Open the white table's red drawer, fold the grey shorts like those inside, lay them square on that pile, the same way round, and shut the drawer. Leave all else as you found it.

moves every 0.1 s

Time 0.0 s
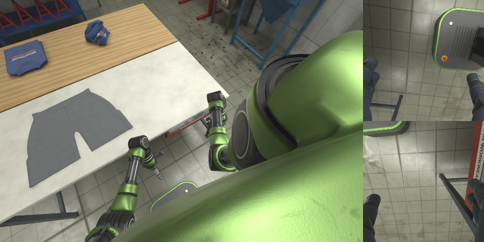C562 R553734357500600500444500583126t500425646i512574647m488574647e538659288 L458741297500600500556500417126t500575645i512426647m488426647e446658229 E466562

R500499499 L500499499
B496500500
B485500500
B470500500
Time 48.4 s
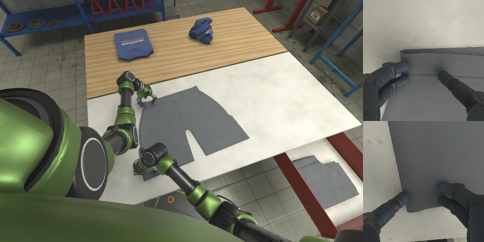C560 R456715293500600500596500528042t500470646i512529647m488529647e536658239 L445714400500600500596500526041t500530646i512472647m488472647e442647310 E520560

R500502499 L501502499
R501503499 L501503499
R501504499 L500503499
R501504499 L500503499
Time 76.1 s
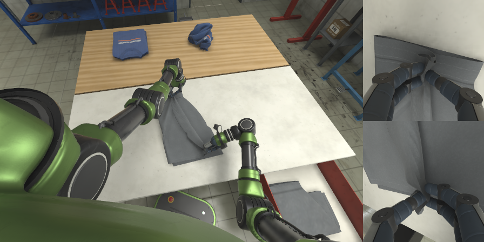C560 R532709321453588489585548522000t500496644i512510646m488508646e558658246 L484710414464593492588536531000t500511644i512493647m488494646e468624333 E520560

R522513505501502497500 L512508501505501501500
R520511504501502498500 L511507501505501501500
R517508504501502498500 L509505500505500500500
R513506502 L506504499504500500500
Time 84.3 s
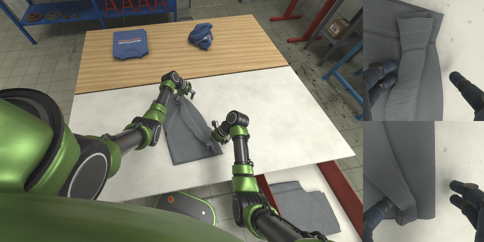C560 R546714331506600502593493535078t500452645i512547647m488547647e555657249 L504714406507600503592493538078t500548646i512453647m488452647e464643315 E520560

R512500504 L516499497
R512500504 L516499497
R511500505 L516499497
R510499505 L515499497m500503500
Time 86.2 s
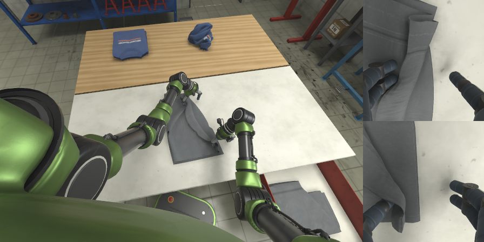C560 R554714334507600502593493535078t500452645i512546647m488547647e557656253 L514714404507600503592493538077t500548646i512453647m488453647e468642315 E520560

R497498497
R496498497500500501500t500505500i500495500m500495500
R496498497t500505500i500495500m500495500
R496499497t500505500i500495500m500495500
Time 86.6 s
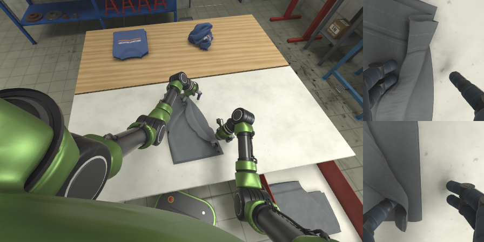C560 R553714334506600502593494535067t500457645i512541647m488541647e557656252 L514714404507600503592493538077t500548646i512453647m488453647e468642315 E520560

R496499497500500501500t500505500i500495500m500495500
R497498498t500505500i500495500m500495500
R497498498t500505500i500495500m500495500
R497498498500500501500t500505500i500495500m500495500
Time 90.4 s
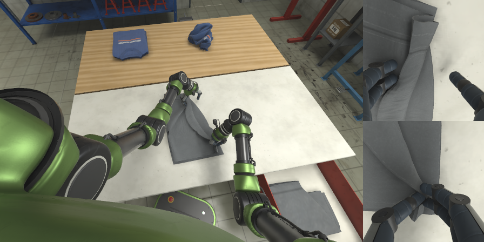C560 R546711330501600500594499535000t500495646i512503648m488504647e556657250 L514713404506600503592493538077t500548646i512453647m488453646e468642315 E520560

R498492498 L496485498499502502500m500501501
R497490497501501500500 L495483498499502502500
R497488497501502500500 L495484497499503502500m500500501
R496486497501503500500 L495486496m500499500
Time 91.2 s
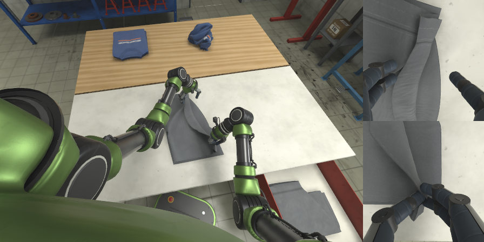C560 R543702329500600503596499529000t500495646i512503648m488504647e555658247 L511705401503600501594497534077t500548646i512453647m488453647e467644313 E520560

R490482496501504500500 L499494481500502501500
R489481495501504501500 L499495478499502502500
R488481495500504501500 L500495475499502502500
R488481495500504501500 L500497475
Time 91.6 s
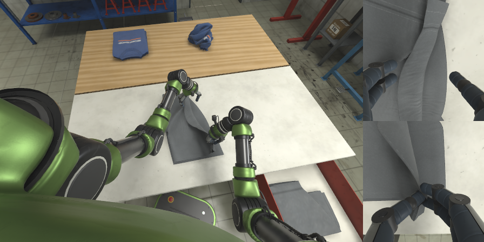C560 R539697328500600503597500525000t500495646i512503648m488504647e555658246 L511704394501600500595499532077t500548646i512453647m488453647e466647307 E520560

R489482496500504501500 L500498476500502501500
R490485496 L500499480
R492489497501502500500 L500499483
R495493498
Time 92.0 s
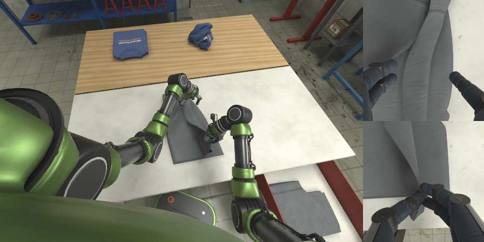C560 R536692327499600504598500522000t500495646i512503648m488504647e554658245 L511704388500600500595500530077t500548646i512453647m488453647e465650302 E520560

R498496499500501500500
hold
hold
hold
L500499496
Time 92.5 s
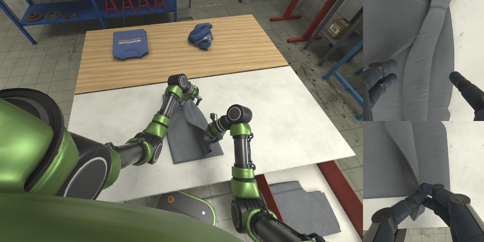C560 R536692327499600503598500521000t500495646i512503648m488504647e554658245 L511704388500600500595500530077t500548646i512453647m488453647e465651301 E520560

L500499493
L500499487500499500500
L500499483500498499500
L500500479500497499500
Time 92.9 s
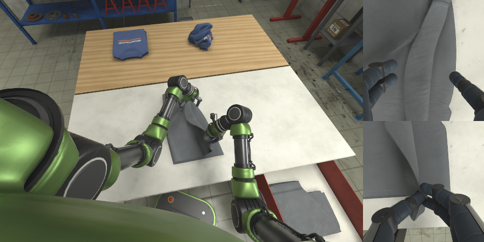C560 R536692327499600503598500521000t500495646i512503648m488504647e554658245 L511704385500600500595499531077t500548646i512453647m488453647e464652298 E520560

L501500476500497498500
L501500474501497498500
L502501474501497498500
L503502474501497498500
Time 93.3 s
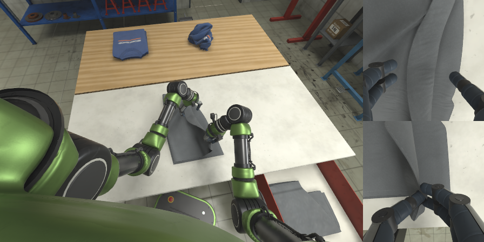C560 R536692327499600503598500521000t500495646i512503648m488504647e554658245 L511704377503600501594497534077t500548646i512453647m488453647e462656290 E520560

L504504475500497498500
L505509477
L506513481500498499500
L506516485
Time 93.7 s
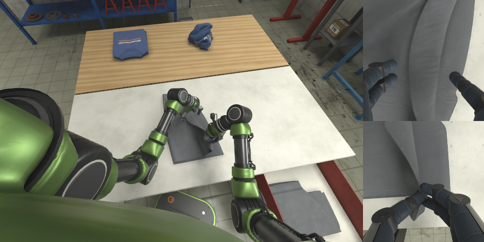C560 R536692327499600503598500521000t500495646i512503648m488504647e554658246 L513706370504600501593496537077t500548646i512453647m488453647e460658284 E520560

L505516488501499499500
L504514491
L503510494
L502506496
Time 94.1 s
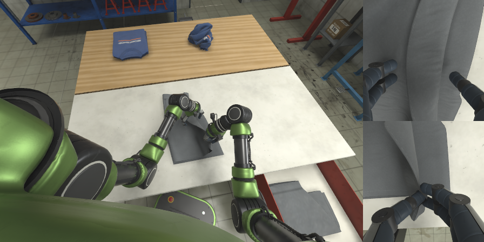C560 R536692327499600503598500521000t500495646i512503648m488504647e554658246 L514711367505600502593495538077t500548646i512453647m488453647e459658281 E520560

L501503498
L500501499
hold
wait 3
L498500494t500492500i500508500m500508500
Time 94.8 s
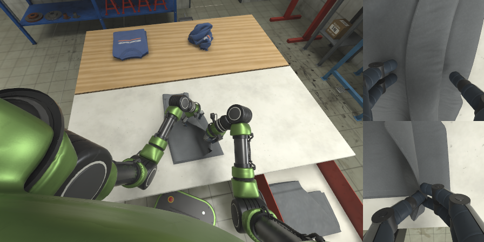C560 R536692327499600503598500521000t500495646i512503648m488504647e554658246 L515712367505600502592495538077t500548646i512453647m488453647e459658280 E520560

L497500489t500488500i500512500m500511500
L498500487t500488500i500512500m500511500
L501499487t500488500i500512500m500512500
L503500489t500488500i500512500m500512500
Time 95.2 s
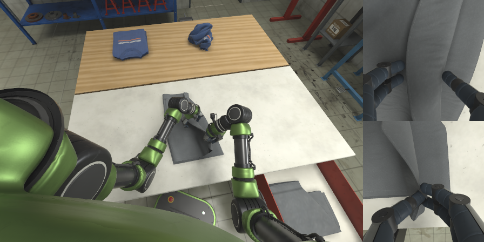C560 R536692327499600503598500521000t500495646i512503648m488504647e554658246 L514712364505600502593494538053t500535646i512466647m488465647e458659278 E520560

L504500491t500488500i500512500m500512500
L505500493t500487500i500512500m500513500
L505499494t500489500i500512500m500513500
L506499495t500492497i500507498m500507498
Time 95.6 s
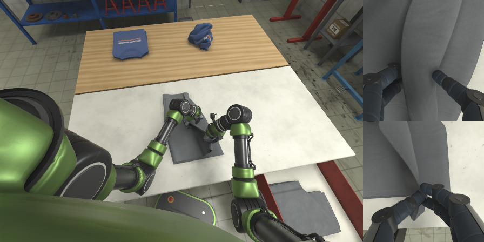C560 R536692327499600503598500521000t500495646i512503648m488504647e554658246 L515712361505600502592495538023t500520646i512480647m488479647e458659276 E520560

L506499496t500497500i500503500m500504500
L507499497t500493498i500505498m500506498
L507499499t500485494i500512496m500512496
L506498500t500498500i500502500m500502500
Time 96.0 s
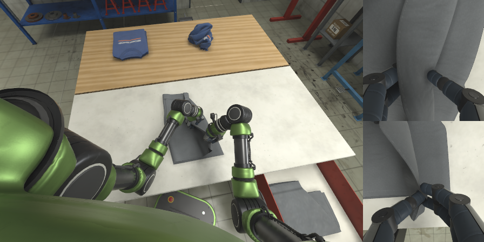C560 R536692327499600503598500521000t500495646i512503648m488504647e554658246 L518712361505600502593495538006t500511643i512487645m488488645e458659276 E520560

L505498500t500498500i500503500m500503500
L505497500499500501500t500501501
L505496499499500503500t500499500i500501500
L504495499498501504500t500500501
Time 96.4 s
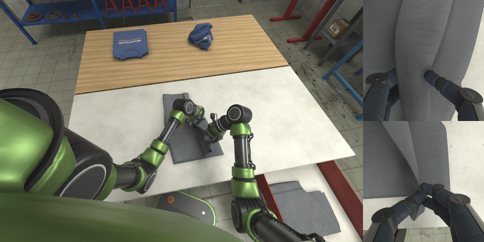C560 R536692327499600503598500521000t500495646i512503648m488504647e554658246 L519712361504600501593496538002t500509643i512490645m488490645e459659278 E520560

L504495499498501505500t500502501i500499501m500499501
L503494500498501505500t500502501
L503493502498501505500i500499501
L503492502498501505500t500501501
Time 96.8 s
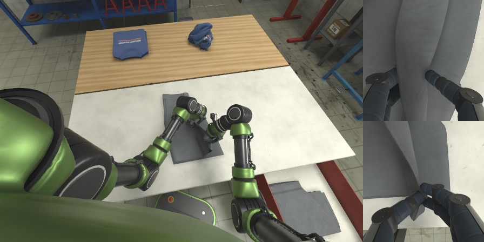C560 R536692327499600503598500521000t500495646i512503648m488504647e554658246 L520710361498600499593502537005t500511644i512489646m488489646e461658280 E520560

L503492502498501505500t500501501m500499500
L504493502498501505500
L504493502498501505500
L503494503499501505500
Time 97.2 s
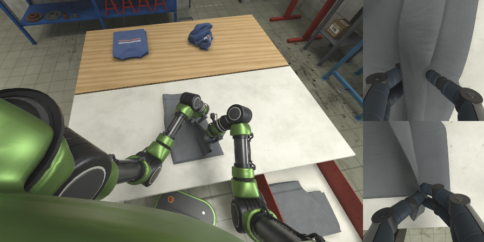C560 R536692327499600503598500521000t500495646i512503648m488504647e554658246 L521708362493600497593508535007t500512645i512488646m488488646e464657284 E520560

L503494503499501505500
L502495502498501505500
L502494502498501504500
L501495501499501503500
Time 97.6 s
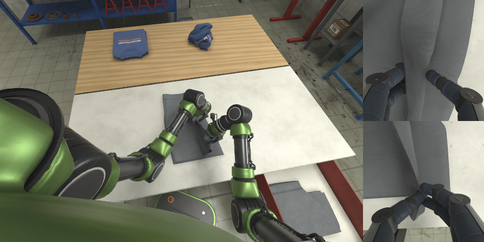C560 R536692327499600503598500521000t500495646i512503648m488504647e554658246 L522707363488599495593513534007t500512645i512488646m488488646e467656287 E520560

Lt500504500i500497500m500497500
hold
hold
hold
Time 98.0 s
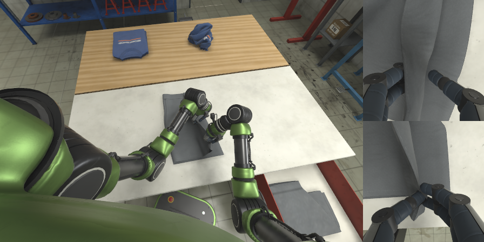C560 R536692327499600503598500521000t500495646i512503648m488504647e554658246 L522706363486599495593515534013t500516645i512486646m488486646e467656287 E520560

hold
L499499501
L499499503
L498499506
L497500509500501500500
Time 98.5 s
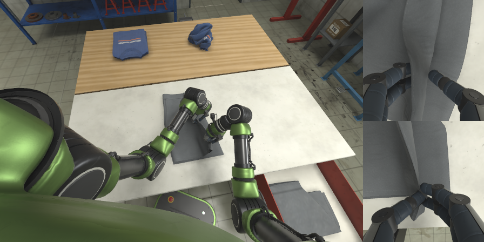C560 R536692327499600503598500521000t500495646i512503648m488504647e554658246 L522706365486599495593515534013t500516645i512485646m488485646e467655288 E520560

L496500512
L495500515
L495500516500501500500
L495499516
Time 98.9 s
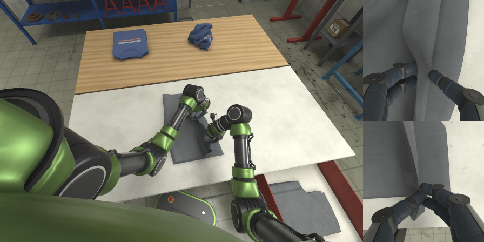C560 R536692327499600503598500521000t500495646i512503648m488504647e554658245 L520706370486599495593515533013t500516645i512485646m488485646e468654291 E520560

L495499516
L495500516500501500500
L495500517
L495500516501502499500
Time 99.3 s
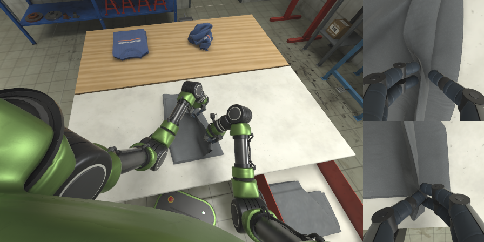C560 R536692327499600503598500521000t500495646i512503648m488504647e554658245 L519706374486599495594515532013t500516645i512485646m488485646e469652296 E520560

L496500516
L496499516501502499500
L495500516500502499500
L495500516501502499500
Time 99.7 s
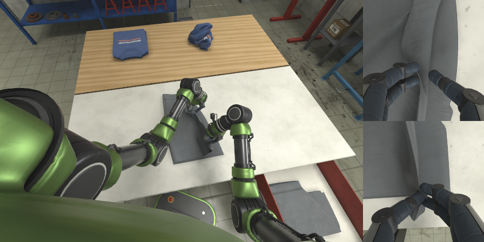C560 R536692327499600503598500521000t500495646i512503648m488504647e554658245 L517707381487599496595514529013t500516645i512485646m488485646e470651300 E520560

L495500516501502499500
L495500516501502499500
L496500516500502499500
L496500516500503499500
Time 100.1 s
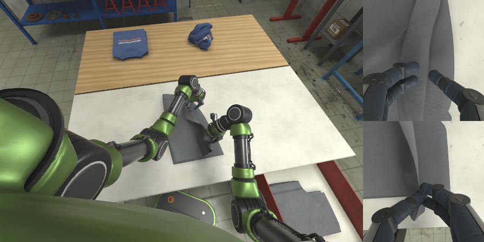C560 R536692327499600503598500521000t500495646i512503648m488504647e554658245 L516707386488599496595513527013t500516645i512485646m488485646e470648304 E520560

L496500515
L496500513
L496500510501501500500
L498499507501501500500
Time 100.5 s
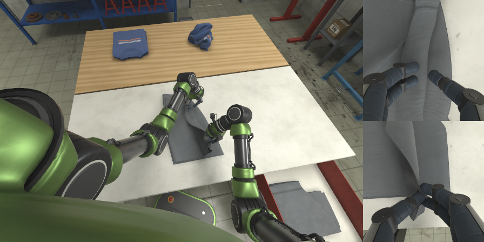C560 R536692327499600503598500521000t500495646i512503648m488504647e554658245 L515707390488599497596512526013t500516645i512485646m488485646e470646308 E520560

L499499504
hold
hold
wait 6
L499498497500500499500t500504500i500495500m500495500
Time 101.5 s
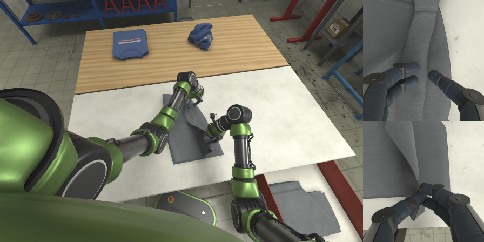C560 R536692327499600503598500521000t500495646i512503648m488504647e554658245 L515707391488599497596512525013t500516645i512485646m488485646e471645309 E520560

L498496495500499498500t500513500i500487500m500487500
L497493491501498497500t500520500i500479500m500479500
L497490488501497496500t500525500i500475500m500475500
L496489484502495495500t500521500i500478500m500478500
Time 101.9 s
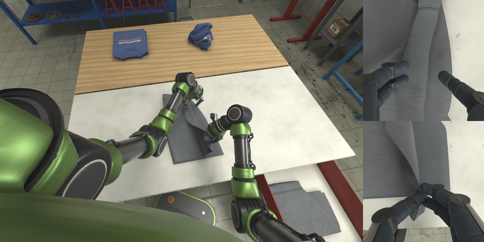C560 R536692327499600503598500521000t500495646i512503648m488504647e554658245 L514706389491600498596509527051t500535646i512467647m488467646e469647306 E520560

L496489482502494494500
L496491479502494494500m500493500
L496494478502495494500
L496497476502496495500
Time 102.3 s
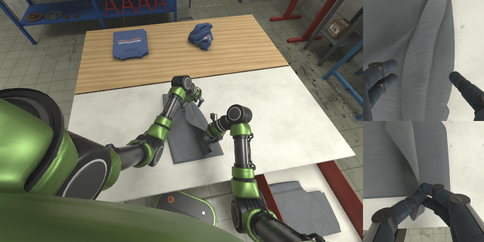C560 R536692327499600503598500521000t500495646i512503648m488504647e554658245 L513703384497600499595503532077t500547645i512454646m488454646e465652298 E520560

L496499476502496495500
L497499476501496496500
L498500476501496496500
L498500476501496496500
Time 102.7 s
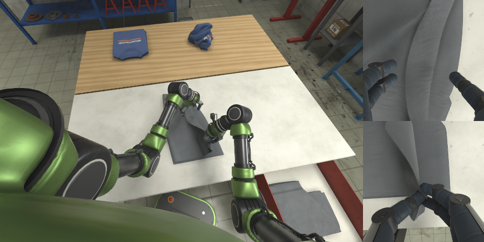C560 R536692327499600503598500521000t500495646i512503648m488504647e554658245 L512703376503600501593497537077t500548645i512453646m488453646e462656289 E520560

L499500476501496496500
L501502476501497496500
L504504477501498497500
L506508480
